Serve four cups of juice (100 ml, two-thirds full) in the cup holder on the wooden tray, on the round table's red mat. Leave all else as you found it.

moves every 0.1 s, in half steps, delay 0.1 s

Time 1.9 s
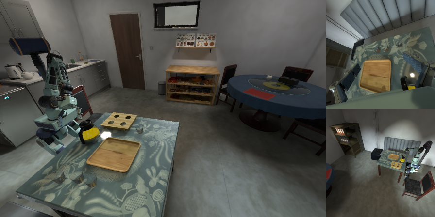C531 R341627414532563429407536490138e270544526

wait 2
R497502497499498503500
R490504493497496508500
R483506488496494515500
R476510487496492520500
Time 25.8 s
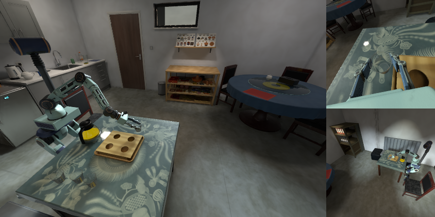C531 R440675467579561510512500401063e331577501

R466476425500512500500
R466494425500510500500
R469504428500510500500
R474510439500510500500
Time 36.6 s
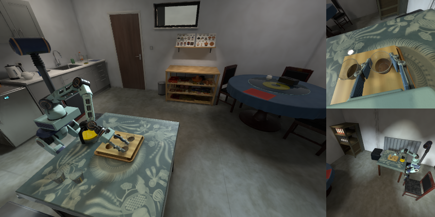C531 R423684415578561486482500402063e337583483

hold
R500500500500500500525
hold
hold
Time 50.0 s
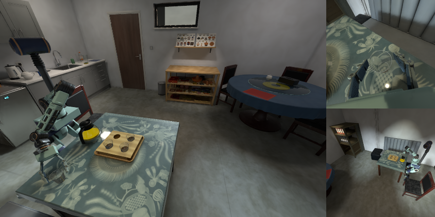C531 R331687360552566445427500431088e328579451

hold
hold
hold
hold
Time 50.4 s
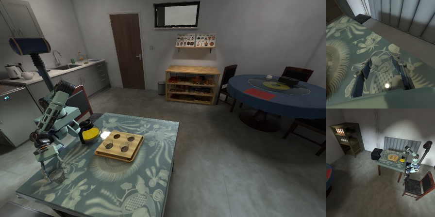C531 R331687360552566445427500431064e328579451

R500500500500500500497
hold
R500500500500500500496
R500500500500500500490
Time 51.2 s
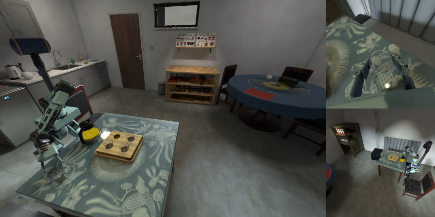C531 R331687360552566445427500431072e328579451

hold
hold
R503486503
R509472509
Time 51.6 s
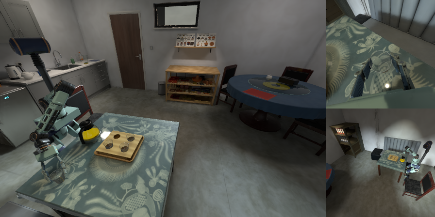C531 R331686360552566445427500431063e328579451

R518462525500496500500
R529460539500494500500
R541458556500494500500
R551460569500492500500
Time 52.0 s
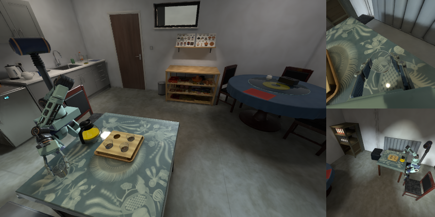C531 R336678367553566447429500429063e326571458

R557462577500490500500
R558464579500490500500
R560464583500490500500
R562464582500490500500
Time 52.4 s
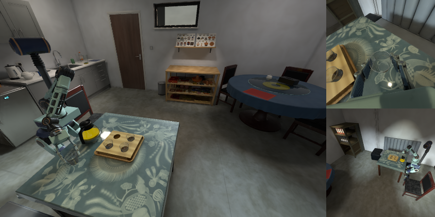C531 R349669384557566450435499424063e321560475

R559466581502490499500
R562468582502490499500
R562472582500490500500
R562478584500488500500
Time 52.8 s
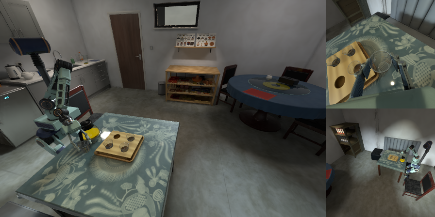C531 R362662402560566455440500420063e311551490

R563486585500488500500
R563492585500490500500
R563498585500490500500
R562504584502488499500
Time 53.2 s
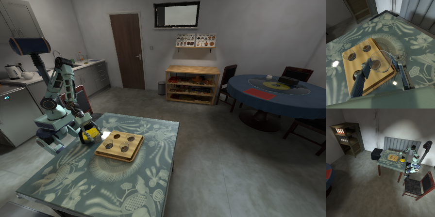C531 R375659421563566459446499416063e304549501

R560516583501488497500
R558526579499490498500
R554534574500492500500
R547540564500492500500
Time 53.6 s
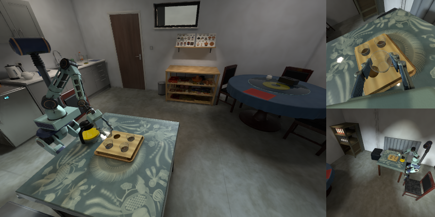C531 R388663439566566465453500412063e306553511

R539540551500492500500
R529532539500494500500
R514518522
hold
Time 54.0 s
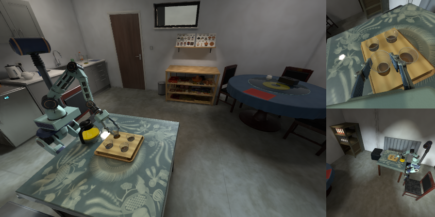C531 R396671449568566467457500410063e311561519

hold
hold
hold
R500506500
R500512500
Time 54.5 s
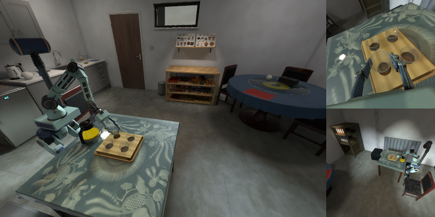C531 R396671449568566468457500410063e311562520

R500518500
R498524501
R498528501
R500530500
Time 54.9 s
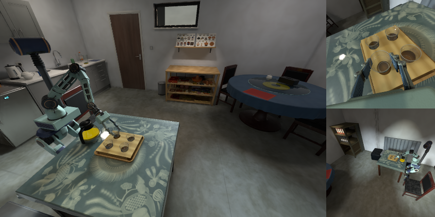C531 R396675450568566468457500410063e314565522

R500530500502500499500
R500530500
R500524500
R501516502
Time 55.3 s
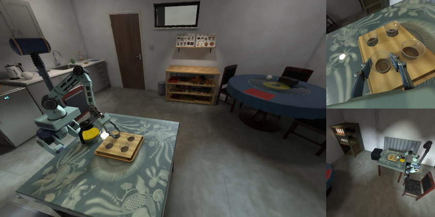C531 R396682450568566468457501410063e318572523

R500510500
hold
hold
hold
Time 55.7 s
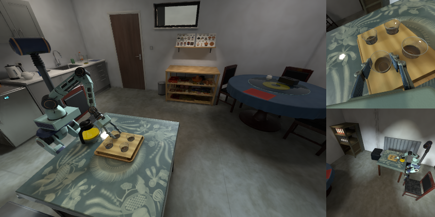C531 R396684450568566468457501410063e319574524

R500500500500500500525
hold
hold
hold
hold
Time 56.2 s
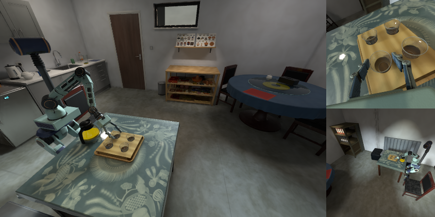C531 R396684450568566468457501410086e319574524

hold
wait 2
R491486504
R482470508
R476456509
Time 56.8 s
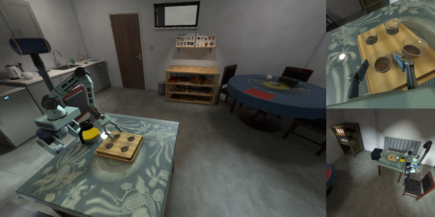C531 R395683450568566468457501410088e318573524

R474448505
R477436497499500498500
R480424489
R485418476499500498500
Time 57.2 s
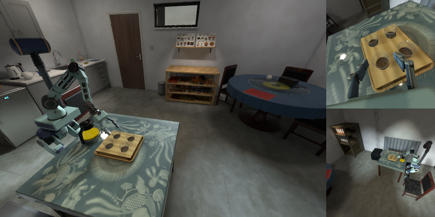C531 R390671451569565468457501410088e309562523

R489414466497500497500
R492410458497500497500
R493408457498500496500
R493410455498500495500
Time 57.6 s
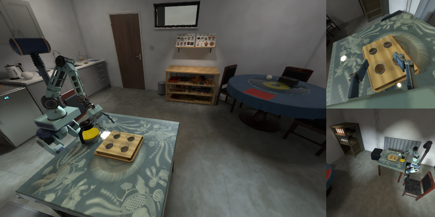C531 R387652444570564467458500409088e295547512

R493412455498500495500
R494410452498500495500
R493414451
R494434463498500496500
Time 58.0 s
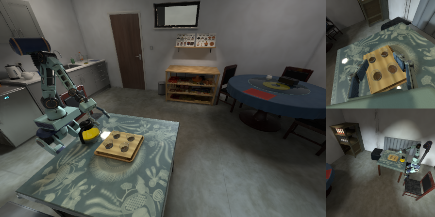C531 R385630433572561466458500409088e273534491

R496456473498502496500
R500466480
R498466481499500498500
R496472482498500496500
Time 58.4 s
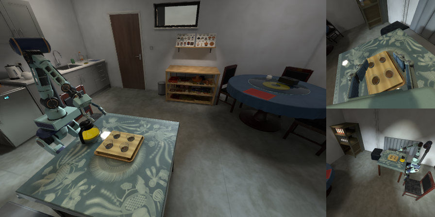C531 R384621427573559465457500410088e267533485

R500480491
R499486494
R497490493
R497492493e492500493
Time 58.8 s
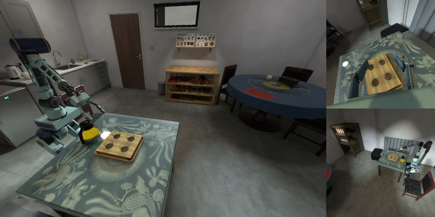C531 R384616425574558465457500410088e263532482

R498492492
R500488496498500501500
R498484492
R499490494500500500500
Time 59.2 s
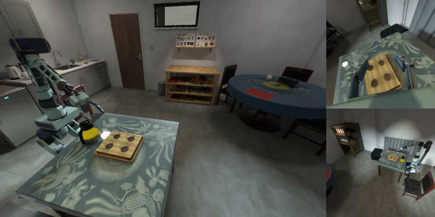C531 R384615423574558464457499410088e262532481

hold
hold
R498498501
hold
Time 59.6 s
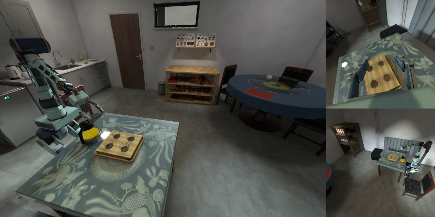C531 R383613422573557464456499410088e262532481

hold
hold
hold
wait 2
R499498498
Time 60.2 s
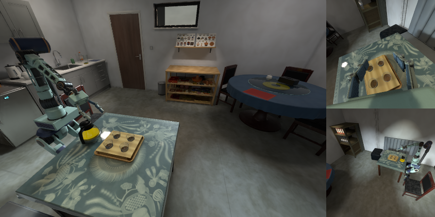C531 R383613423573557464456499410088e262532481

hold
hold
hold
R500500500500500500500 B498499500
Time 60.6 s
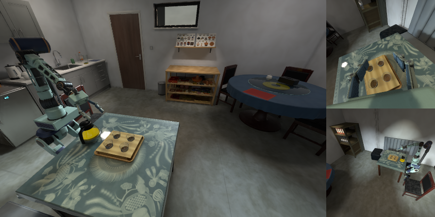C531 R383613422573557464456499410088e262532481

B494496500
B487492499
B479488499
B472485499
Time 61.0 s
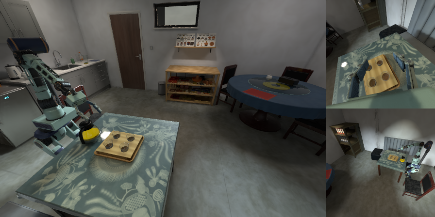C531 R379613421573557463456499410088e258532480

B466482498
B460478498
B455474498
B450472498
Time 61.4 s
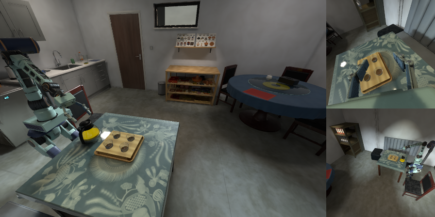C531 R361613415573557463456499410088e243532476

B447470497
B444468497
B441467497
B439466497
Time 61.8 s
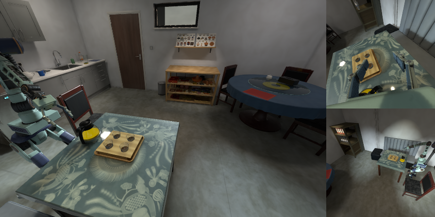C531 R335613407573557463455499411088e217532468

B439466497
B439466497
B440467497
B443468497
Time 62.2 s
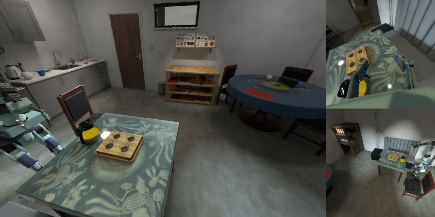C531 R304613397573557462454499411088e187532460

B445469497
B448471498
B452473498
B457476498
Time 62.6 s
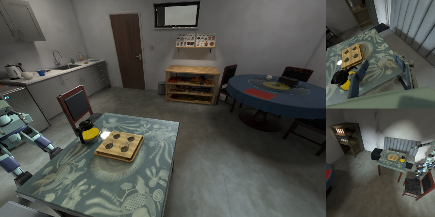C531 R277613390572557461454499411088e160532453

B462479498
B468482498
B475486499
B482490499
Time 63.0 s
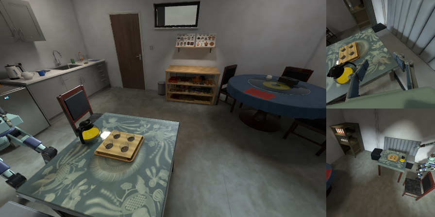C531 R259613384572557461453499412088e141532448

B489494499
hold
B499500500
B499501500
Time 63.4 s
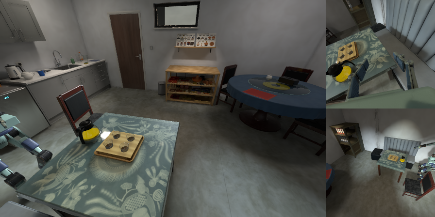C531 R254613383572557461453499412088e135532446

B499502500
B498504500
B497505500
B497506500
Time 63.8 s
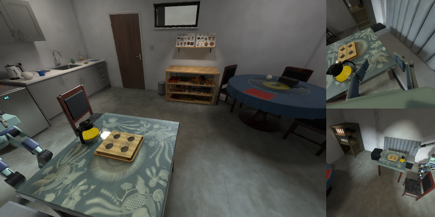C531 R254613385572557461453499412088e135532448

B497508500
B496509500
B496510500
B496511500
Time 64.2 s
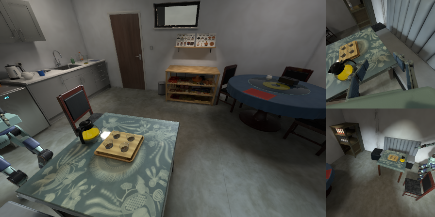C531 R254613389572557461453499412088e135532451

B495512500
R500500500 B494513499
B494514499
B494515500
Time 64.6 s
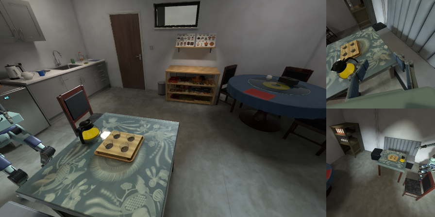C531 R253613394572557461453499412088e134532457

B493516500
B493518500
B492519499
B492520499
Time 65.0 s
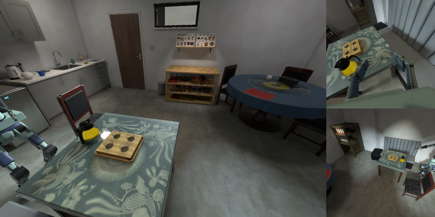C531 R252613402572557461453499412088e133532464

B492520500
B491521500
B490522499
B490524499
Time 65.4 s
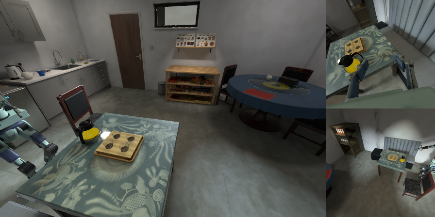C531 R251613411572557460452499412088e132532474

B490525500
B490525500
B489526499
B489527499
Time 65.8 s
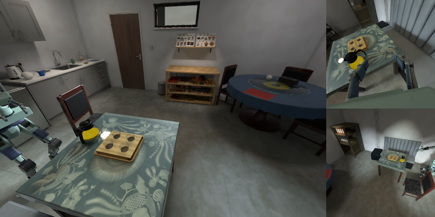C531 R249613423572557460452499412088e130532485

B488528499
B488529500
B488530500
B487531499
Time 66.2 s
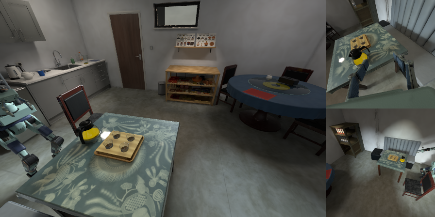C531 R247613436572557460452499412088e129532498

B487532499
B487532499
B487533499
B486533499
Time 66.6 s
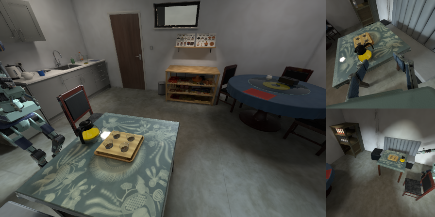C531 R246613451572557460452499412088e127532513

B485534499
B485535499
B486536500
B486536500
